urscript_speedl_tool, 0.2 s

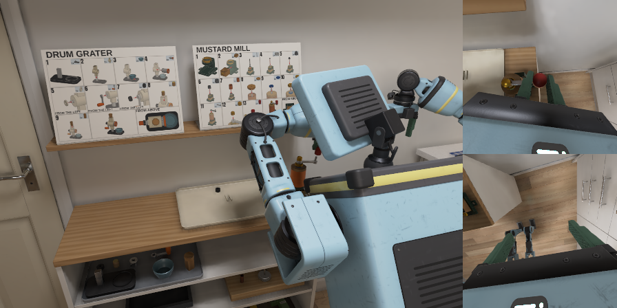R 628 399 1078, 0 100 0, 97 0 26, 110. L 341 449 1084, -12 80 59, 99 14 0, 27. Base. Camera 674, 0 40 92, 100 1 0

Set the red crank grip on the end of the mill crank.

speedl(in_tool([0.000, 0.000, 0.000, 0.00, 0.00, 0.00]), a=5) # right
rq_move(0) # right
speedl(in_tool([-0.015, 0.000, 0.028, 0.00, 0.00, 0.00]), a=5) # left
rq_move(254) # left
set_base([0.000, 0.000, 0.00])
